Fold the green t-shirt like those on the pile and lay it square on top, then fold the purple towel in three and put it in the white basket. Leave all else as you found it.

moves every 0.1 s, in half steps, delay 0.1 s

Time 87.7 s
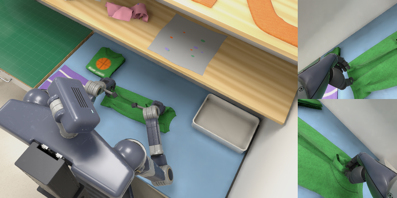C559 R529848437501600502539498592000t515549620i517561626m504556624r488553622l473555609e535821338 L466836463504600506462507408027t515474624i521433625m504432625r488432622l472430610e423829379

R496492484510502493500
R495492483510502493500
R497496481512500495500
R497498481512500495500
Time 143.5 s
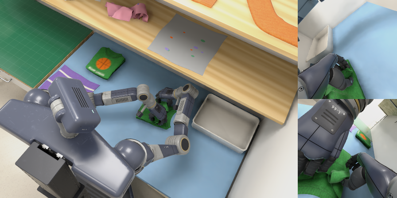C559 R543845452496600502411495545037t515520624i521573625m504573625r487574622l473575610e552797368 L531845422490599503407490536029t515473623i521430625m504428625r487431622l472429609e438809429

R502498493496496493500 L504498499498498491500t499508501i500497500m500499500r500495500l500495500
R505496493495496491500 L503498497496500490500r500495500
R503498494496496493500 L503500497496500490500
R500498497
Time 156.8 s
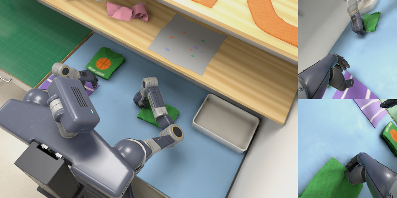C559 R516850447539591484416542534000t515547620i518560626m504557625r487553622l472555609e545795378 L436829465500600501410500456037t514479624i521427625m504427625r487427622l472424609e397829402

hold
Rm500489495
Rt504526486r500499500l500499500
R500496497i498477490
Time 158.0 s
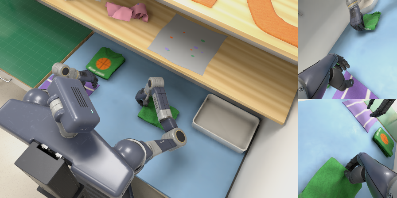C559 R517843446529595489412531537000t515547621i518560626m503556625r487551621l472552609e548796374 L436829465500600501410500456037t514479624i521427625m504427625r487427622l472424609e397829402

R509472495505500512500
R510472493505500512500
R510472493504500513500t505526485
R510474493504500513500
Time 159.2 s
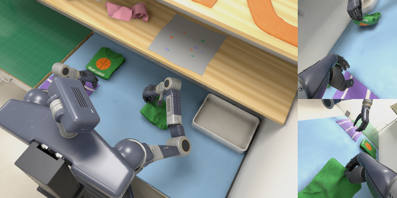C559 R522829444505600498408506538000t515547621i518560626m503556625r487551621l472552609e553797366 L436829465500600501410500456037t514479624i521427625m504427625r487427622l472424609e397829402

R499498499
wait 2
R503492497501500504500
R506486495503500506500
R510484493504502507500
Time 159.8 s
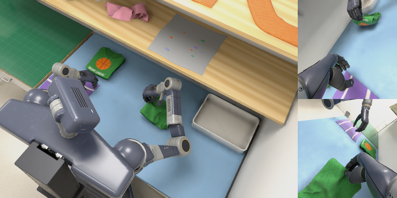C559 R522829444504600498408504538000t515547621i518560626m503556625r487551621l472552609e553797365 L436829465500600501410500456037t514479624i521427625m504427625r487427622l472424609e397829402

R510482493502500509500
R510480493502500509500
R510478493504502510500
R512476492504502510500e509496489
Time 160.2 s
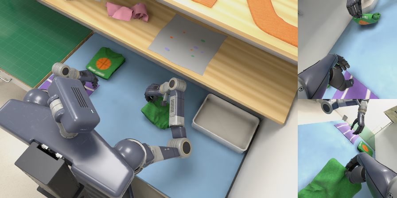C559 R525825443498600500408498539000t515547621i518560626m503556625r487551621l472552609e554797364 L436829465500600501410500456037t514479624i521427625m504427625r487427622l472424609e397829402

R512474492504500510500
R512472492505500512500
R512472492505502512500
R512474492505502512500
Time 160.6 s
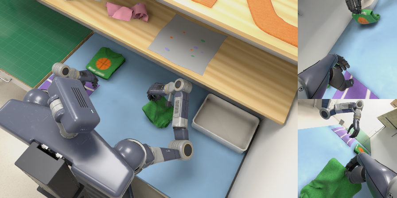C559 R527819442490599504409489539000t515547621i518560626m503556625r487551621l472552609e556797362 L437829465500600501410500456037t514479624i521427625m504427625r487427622l472424609e396829402

R510472493506502513500
R509472492506502513500
R509470492506502513500
R507470493506502513500
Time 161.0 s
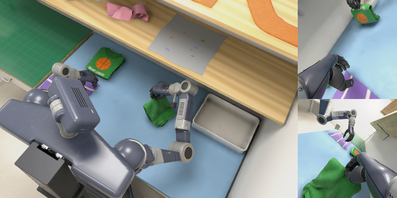C559 R529814441481598509411479540000t515547621i518560626m503556625r487551621l472552609e556797359 L437829465500600501410500456037t514479624i521427625m504427625r487427622l472424609e396829402

R506470495506504513500
R505472493506504513500
R505472493505504512500
R505472493507506510500
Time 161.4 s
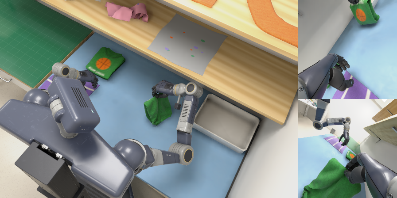C559 R530807440471595514414468541000t515547621i518560626m503556625r487551621l472552609e556799358 L437829465500600501410500456037t514479624i521427625m504427625r487427622l472424609e396829402

R505472493508506512500e502502487
R503472492506506513500
R503474492505506512500
R502476493504506510500
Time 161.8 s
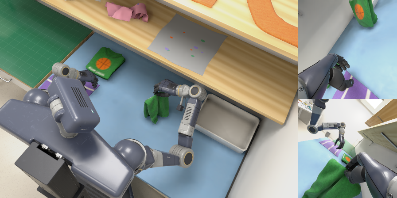C559 R531801439463591520420458543000t515547621i518560626m503556625r487551621l472552609e556799355 L437829465500600501410500456037t514479624i521427625m504427625r487427622l472424609e397829402

R500478494505506509500
R500480494505506509500
R500480494505506509500
R499482496504506507500
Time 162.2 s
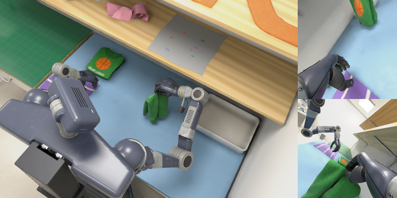C559 R532796438458587525425451545000t515547621i518560626m503556625r487551621l472552609e555801353 L437829465500600501410500456037t514479624i521427625m504427625r487427622l472424609e397829402

R499486496503504506500
R497490497503502503500
hold
hold
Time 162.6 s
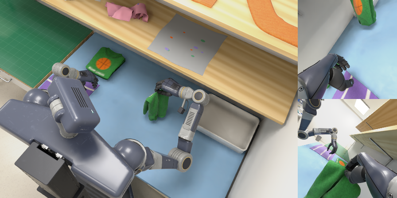C559 R532793438455585529429447546000t515547621i518560626m503556625r487551621l472552609e555802352 L437829465500600501410500456037t514479624i521427625m504427625r487427622l472424609e397829402

hold
hold
hold
R497500497
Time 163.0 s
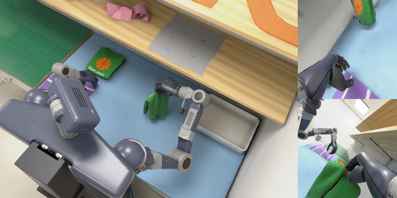C559 R532793438455585529429447546000t515547621i518560626m503556625r487551621l472552609e555803352 L437829465500600501410500456037t514479624i521427625m504427625r487427622l472424609e397829402

hold
hold
hold
hold
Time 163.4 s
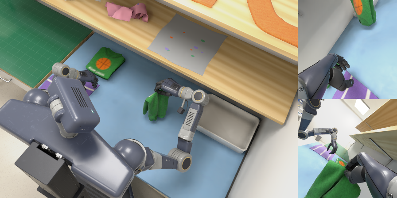C559 R531793438455585529429447546000t515547621i518560626m503556625r487551621l472552609e554803352 L437829465500600501410500456037t514479624i521427625m504427625r487427622l472424609e397829402

hold
hold
hold
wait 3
B499503500
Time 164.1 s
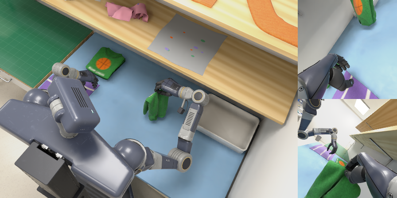C559 R531793438455585529429447546000t515547621i518560626m503556625r487551621l472552609e554803352 L437829465500600501410500456037t514479624i521427625m504427625r487427622l472424609e397829402

B498511500
B496523500
B494534500
B491543500
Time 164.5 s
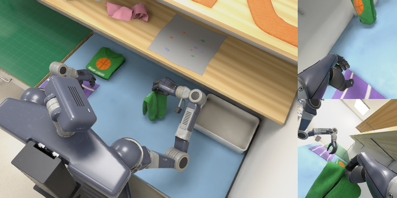C559 R526794440455584529429446546000t515547621i518560626m503556625r487551621l472552609e550803354 L431829466499600501410500456037t514479624i521427625m504427625r487427622l472424609e392829403

B490551500
B489557500
B488561500
B488563500
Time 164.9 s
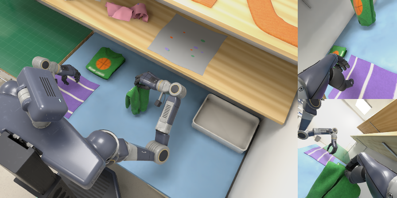C559 R502793448455585529429447546000t515547621i518560626m503556625r487551621l472552609e529803361 L407829474500600501410500456037t514479624i521427625m504427625r487427622l472424609e371829410

B488563500
B488561501
B489557501
B491551500
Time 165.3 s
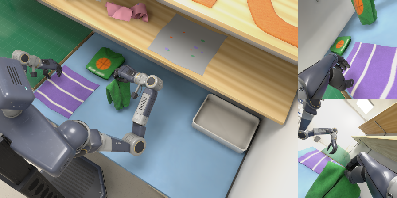C559 R475793457455585529428447546000t515547621i518560626m503556625r487551621l472552609e502803370 L380829484500600501410500456037t514479624i521427625m504427625r487427622l472424609e344829419

R503500497 B492543500
B493534500
B495524500
B498512500
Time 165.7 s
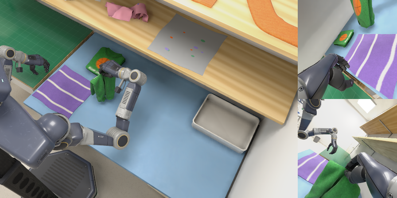C559 R458793463456585528428447546000t515547621i518560626m503556625r487551621l472552609e483803376 L363829490500600500410500456037t514479624i521427625m504427625r487427622l472424609e325829426

L504498496
hold
hold
hold
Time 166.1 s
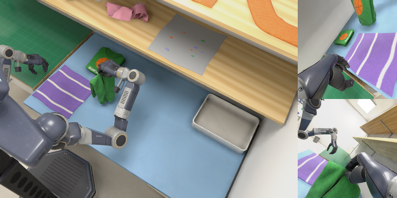C559 R458794463455585529429447546000t515547621i518560626m503556625r487551621l472552609e480803377 L363829490500600501410500456037t514479624i521427625m504427625r487427622l472424609e322829427

hold
hold
hold
hold
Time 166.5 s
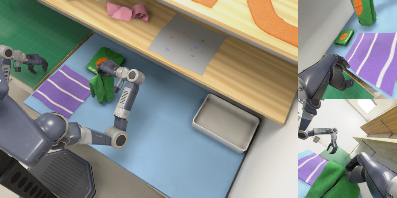C559 R457793463455585529428447546000t515547621i518560626m503556625r487551621l472552609e480803377 L362829490500600501410500456037t514479624i521427625m504427625r487427622l472424609e322829427

hold
hold
hold
hold
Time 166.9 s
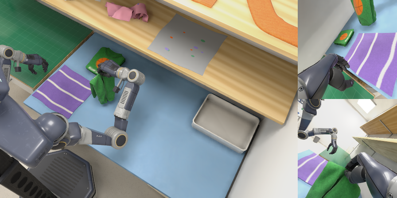C559 R457793463455585529429447546000t515547621i518560626m503556625r487551621l472552609e480803377 L362829490500600501410500456037t514479624i521427625m504427625r487427622l472424609e322829427

hold
hold
hold
hold
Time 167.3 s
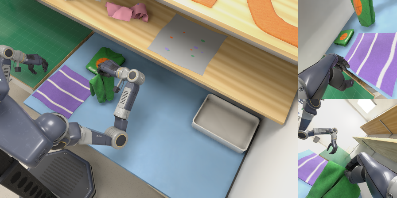C559 R457793463455585529429447546000t515547621i518560626m503556625r487551621l472552609e480803377 L362829490500600501410500456037t514479624i521427625m504427625r487427622l472424609e322829427

hold
hold
hold
hold
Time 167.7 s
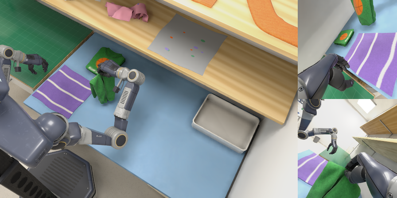C559 R457793463455585529429447546000t515547621i518560626m503556625r487551621l472552609e480803377 L362829490500600501410500456037t514479624i521427625m504427625r487427622l472424609e322829427

hold
hold
hold
hold
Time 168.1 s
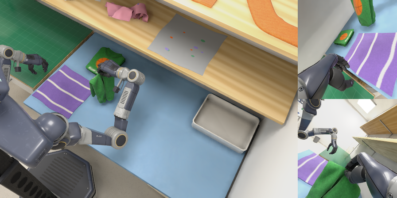C559 R457793463455585529429447546000t515547621i518560626m503556625r487551621l472552609e480803377 L362829490500600501410500456037t514479624i521427625m504427625r487427622l472424609e322829427

hold
hold
hold
hold
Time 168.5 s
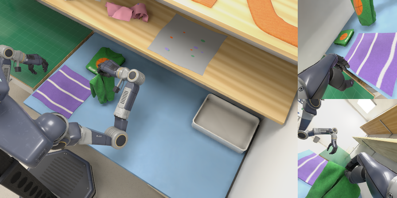C559 R457793463455585529429447546000t515547621i518560626m503556625r487551621l472552609e480803377 L362829490500600501410500456037t514479624i521427625m504427625r487427622l472424609e322829427

hold
hold
hold
hold
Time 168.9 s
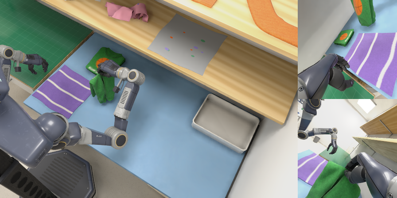C559 R457793463455585529429447546000t515547621i518560626m503556625r487551621l472552609e480803377 L362829490500600501410500456037t514479624i521427625m504427625r487427622l472424609e322829427

hold
hold
hold
hold
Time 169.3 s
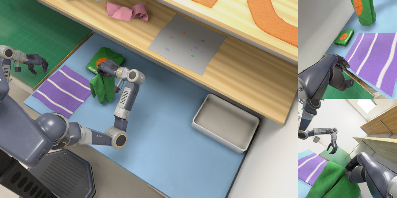C559 R457793463455585529429447546000t515547621i518560626m503556625r487551621l472552609e480803377 L362829490500600501410500456037t514479624i521427625m504427625r487427622l472424609e322829427

hold
hold
hold
hold
hold
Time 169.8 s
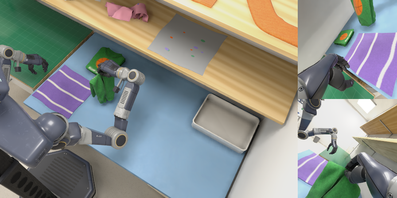C559 R457793463455585529429447546000t515547621i518560626m503556625r487551621l472552609e480803377 L362829490500600501410500456037t514479624i521427625m504427625r487427622l472424609e322829427

hold
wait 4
R498494504501506501500
R498492513503512503500
R498490518504514504500
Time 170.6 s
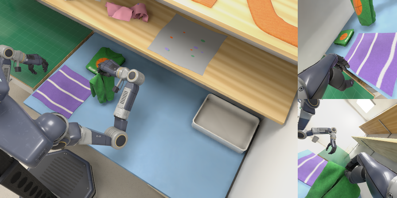C559 R457793465456584531430446547000t515547621i518560626m503556625r487551621l472552609e480803377 L362829490500600501410500456037t514479624i521427625m504427625r487427622l472424609e322829427

R498490518504516504500
R498490521504518504500
R499488523504520504500
R499488525504520504500
